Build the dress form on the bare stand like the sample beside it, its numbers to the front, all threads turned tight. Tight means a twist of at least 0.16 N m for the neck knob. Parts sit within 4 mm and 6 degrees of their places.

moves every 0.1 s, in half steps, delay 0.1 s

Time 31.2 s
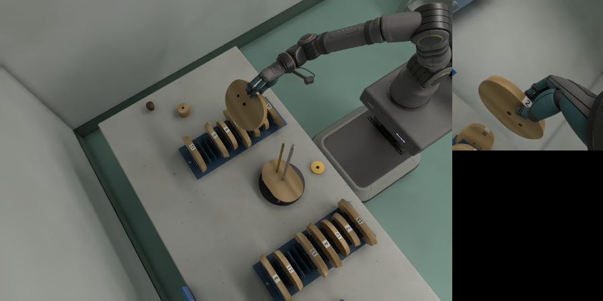C569 R510737386438567460443426464013t514526605i518552605m503552605e620688404

R546458464476500539500
R549456454476500539500
R552456447477500537500
R555456437477500537500
R558458432477500537500
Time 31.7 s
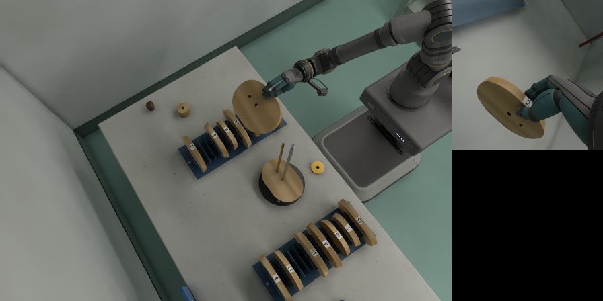C569 R521726377422537450469407480013t513526605i518552605m503552605e626685404

R564464420477498535500
R570474409480498529500
R571488399485498522500
R569502401492500515500
R554520419495500507500
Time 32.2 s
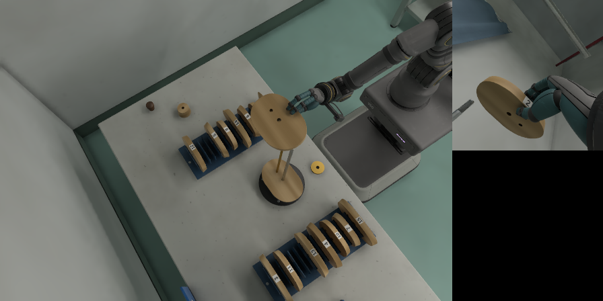C569 R536718358416508446493400496013t513526605i518552605m503552605e629685401

R536528443497500504500
R518522470
R506510489
R500500498500498502500
hold
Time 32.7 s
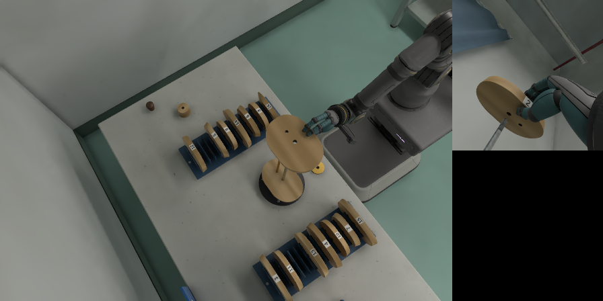C569 R544722345416504447496400498013t513526605i518552605m503552605e628686396

hold
hold
Rm501493497
hold
hold
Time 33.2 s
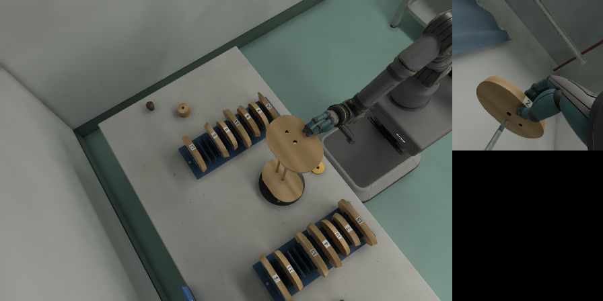C569 R544722345416504446497400498013t513526605i518552605m503552605e627687396

hold
hold
R498500502
hold
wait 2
R496506499500504500500
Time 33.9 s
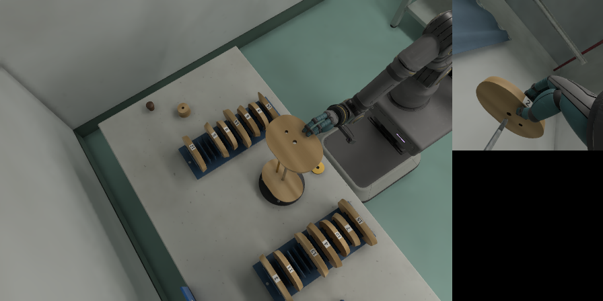C569 R544722345416504446497400498013t513526605i518551605m503552605e627687396

R492514499502506498500
R492516499505504497500
R496510499505502495500
R502504502503500494500
R504502503
